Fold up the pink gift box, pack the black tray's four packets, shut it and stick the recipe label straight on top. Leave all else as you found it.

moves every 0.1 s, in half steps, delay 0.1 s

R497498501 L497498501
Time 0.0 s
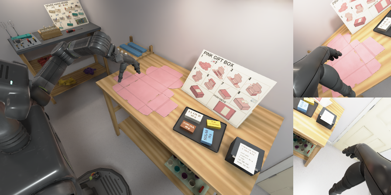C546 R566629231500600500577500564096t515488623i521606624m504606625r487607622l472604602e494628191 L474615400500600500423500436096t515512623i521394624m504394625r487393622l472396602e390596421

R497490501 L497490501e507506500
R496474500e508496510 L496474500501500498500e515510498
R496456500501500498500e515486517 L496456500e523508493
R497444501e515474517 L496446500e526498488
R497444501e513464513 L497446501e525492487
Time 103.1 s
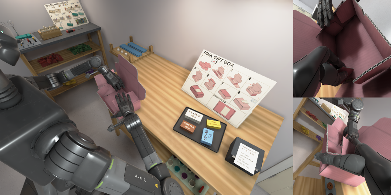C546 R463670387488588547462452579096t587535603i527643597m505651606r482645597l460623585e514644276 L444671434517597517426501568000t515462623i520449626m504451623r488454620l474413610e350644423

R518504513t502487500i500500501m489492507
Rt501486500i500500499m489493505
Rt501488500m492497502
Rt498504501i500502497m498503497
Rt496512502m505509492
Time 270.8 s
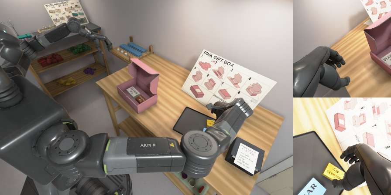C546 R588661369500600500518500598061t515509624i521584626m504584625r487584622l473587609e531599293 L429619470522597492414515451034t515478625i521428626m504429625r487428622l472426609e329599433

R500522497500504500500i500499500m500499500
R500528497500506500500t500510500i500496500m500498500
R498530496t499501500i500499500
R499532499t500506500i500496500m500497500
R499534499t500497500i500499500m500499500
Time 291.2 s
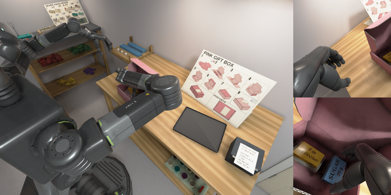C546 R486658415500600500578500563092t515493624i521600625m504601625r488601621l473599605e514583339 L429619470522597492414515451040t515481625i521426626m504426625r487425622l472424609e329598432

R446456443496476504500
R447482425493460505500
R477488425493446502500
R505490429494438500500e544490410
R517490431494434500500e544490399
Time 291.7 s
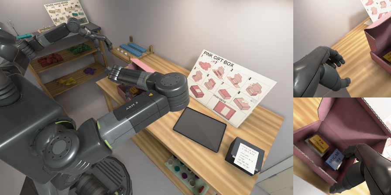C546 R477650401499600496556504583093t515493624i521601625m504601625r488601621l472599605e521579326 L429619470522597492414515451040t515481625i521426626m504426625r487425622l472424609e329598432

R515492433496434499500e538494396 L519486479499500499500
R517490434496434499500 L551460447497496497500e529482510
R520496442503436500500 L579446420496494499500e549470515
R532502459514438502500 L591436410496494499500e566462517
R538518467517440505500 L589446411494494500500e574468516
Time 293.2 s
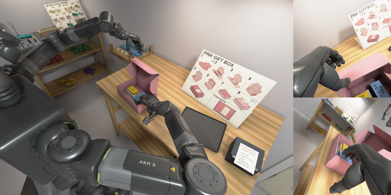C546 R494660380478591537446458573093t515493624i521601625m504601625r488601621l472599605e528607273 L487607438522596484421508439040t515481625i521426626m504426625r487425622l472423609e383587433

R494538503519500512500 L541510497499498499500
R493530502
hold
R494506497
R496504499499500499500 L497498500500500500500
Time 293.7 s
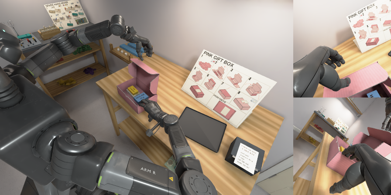C546 R494666381472583547450445567094t515493624i521601625m504602625r488601621l472599605e526614271 L494609437522596484422507438040t515481625i521425626m504426625r487425622l472423609e388587431

Ri501499501m500498501
Rm500497501
L493508496
L488522495500498500500
Rm500496500 L485534492e482512508
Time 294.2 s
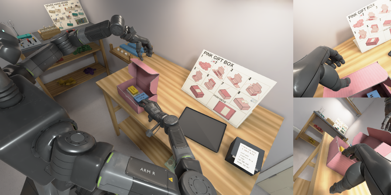C546 R494666381472583548450445567094t515493624i521601625m504603625r488601621l472599605e526614271 L494610437522596484422507438040t515481625i521425626m504426625r487425622l472423609e387588432

L484536491
L478534485499500501500
Ri500498500m500495501 L469530477496500504500
L468532476496500504500
L472534480497500503500
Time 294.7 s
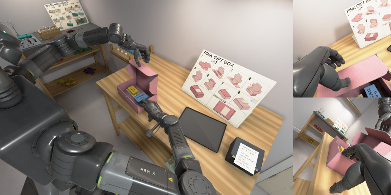C546 R494666381472583548450445567093t515493624i521601625m504602625r488601621l472599605e526615271 L489619433520596483422505437040t515481625i521425626m504426625r487425622l472423609e382592434

L479536484
Rm500495501 L481536485t499500500
L468544476
L450554463
L444556457508500491500e444530511
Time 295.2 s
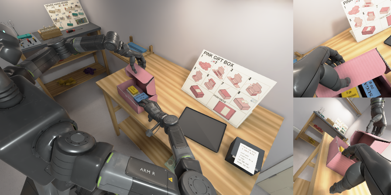C546 R494666381472583548450444567093t515493624i521601625m504602625r488601621l472599605e526615271 L483629428520596482422504437040t515481624i521425626m504425625r487425622l472423609e376598436

Ri501499501 L447554460518500481500
L455548467524500471500
Rm500495501 L461548472525500466500r500501500
L466550475528500463500
Rm500494500 L469552477528500463500t499497499m500502500
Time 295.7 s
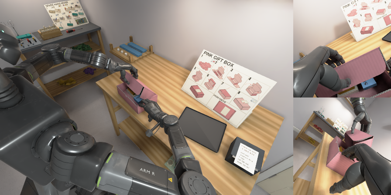C546 R494666381472583548450445567093t515493624i521601626m504602626r488601621l472599605e526614271 L473640420539592499426531440043t515483625i521425626m504425625r487424622l472423609e361611436

L474552481527500465500r500502500
Ri500500499 L478550485525500466500t499496499
L484546488524500471500t499497500i500501500m500501500r500501500e465574470
L487540491520500475500t500494500i500503500l500505500
L493526496512500484500t501491499i500505499m500502499
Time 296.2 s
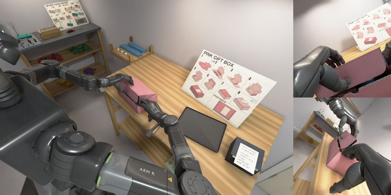C546 R494666381472583548450445567092t515493624i521600625m504600625r488601621l472600605e526614271 L468651416563576518439562451043t515483624i521426626m504425625r487425622l472424609e351630430

Lt501492499i500504499
Rm501495501 Li500504499m500503500l500503500
Lt500495499m500502500l500502500
Ri501500501 Lt500496500i500502500
Rt500504500i500493500m500493500r500495500l500496502 L499500501496500504500t500498500i500501500m500501500
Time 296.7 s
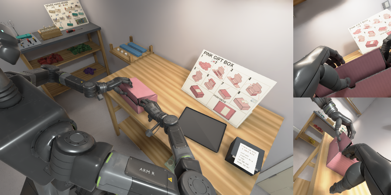C546 R494666381472583548450445567093t515493624i521601625m504601625r488601621l472600605e526614271 L468653416567572520442567453039t515481624i521428625m504425625r487425622l472429609e350633429

Rt500510500i500488500m500489500r500489500l500491504 L496496499484500518500
R500500494t500512500i500489500m500487500r500487500l500489504e498502496 L493494496474500531500t500498500
R513486482t500511500i500486501m500487501r500488500l500489502e496494480 L493496496472500537500i501500500
R531470463t500511500i500486501m500488501r500488500l500489501 L491504495475500534500t500499500r500501500
R551452438499498499500t500511500i500489500m500488500r500488500l500489500 L491512492477500528500i500498500l500493500
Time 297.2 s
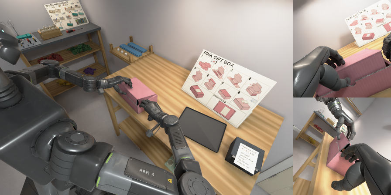C546 R496665379472584547450445567065t515507625i521586626m504588625r488585621l472585609e525613267 L466653415551586508431546444039t515480625i521428625m504424626r487424622l473430609e354623433

R560446428497506500500t500510500i500489500m500488500r500488500l500489500 L490520491480500522500
R543460450497510500500t500509500i500489500m500487500r500495500l500497500 L491516495488500513500r500502499
R515482481t500508500i500494500m500495500r500495500l500496500
Rt500503500i500496500m500496500
R497498503500500500500r500497500 Lm499502500
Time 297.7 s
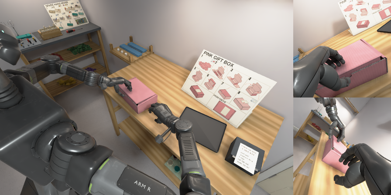C546 R506656368474584547453446570035t515522625i521571626m504572626r488572621l472574610e523606258 L464657413540592498426531440040t515480625i521426625m504425625r487425621l473423609e355620434

Rt500504499i500496499m500497499
Rt500502500i500499500m500499500 L497500500
Lr500500501
R510486495497518500500i500501500 L497508500499500501500
R532466489492550500500 L497524500496500504500r500499500
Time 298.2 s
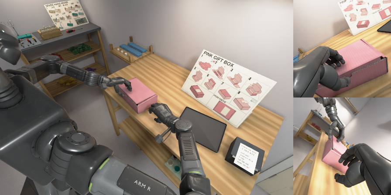C546 R506656368475584548455446572031t515524625i521569626m504570626r488570621l472572610e522605257 L464657413539592498426530440039t515480625i521426625m503426625r487426622l473423609e355620434

R542458484490562502500 L496530499496498504500
R529466489493546502500 L496520499m501501500
R517480496496528502500
R513484501497522500500
R514486499497522500500 L499510501497500503500r500501500
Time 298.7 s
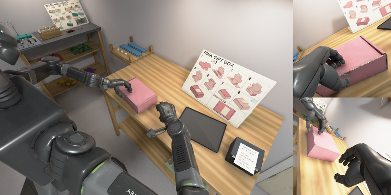C546 R514649366492587549485451586031t515524625i521569625m504570626r488570621l472572610e518598248 L464660413538592498426529439040t515480625i521426625m504425625r488424621l473423609e355622434

R513486498497520500500
R510486498497520500500 Lr500501501
R511486499497520500500 L494500503499504504500
R511484499496522502500 L492488506500510503500m499502500
R513486498496524502500 L489474512502514504500
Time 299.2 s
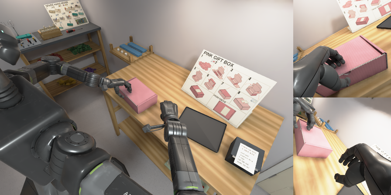C546 R518646365500588547501453588031t515524625i521569625m504570626r488570621l472572610e517596246 L463660414536593497424528442039t515480625i521426625m504426625r488425622l473423609e354620434

R511484499497524500500 L491462513503514503500
R513484498497522500500 L491460510504514504500m500499500
R518482495496528502500 L491464522506518505500
R529476489494538500500 L497468548506530508500e481436509
R546476474500542497500 L499472575506538511500e481420509
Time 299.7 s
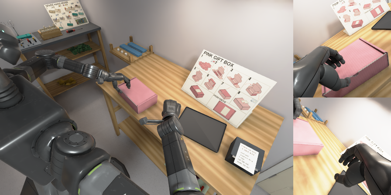C546 R523642363511590542522456587031t515524625i521569625m504570626r488570621l472572610e516595245 L462652419531595496414526456039t515480625i521426625m504426625r488426622l473423609e350610436

R566486446511532494500 L501470588506542514500e493418507
R579500423519520491500 L501468585508542512500
R577506413519512488500 L503468576508540510500
R567508421518508489500 L503474565508536510500
R566508425517508491500 L501476564506534511500
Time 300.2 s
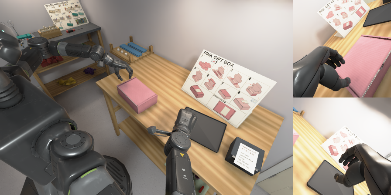C546 R541641346526582551534443575031t515524625i521569625m504570626r488570621l472572610e504592231 L462645439519598493402518489039t515480625i521426625m504426625r488426622l473423609e351596438

R565508429517508491500 L501478564506532511500
R566508428517508491500 L501480558506530508500
R572508422518508489500 L500488535504520504500
R581508411522510488500 L498494514501510501500
R585508407523512486500
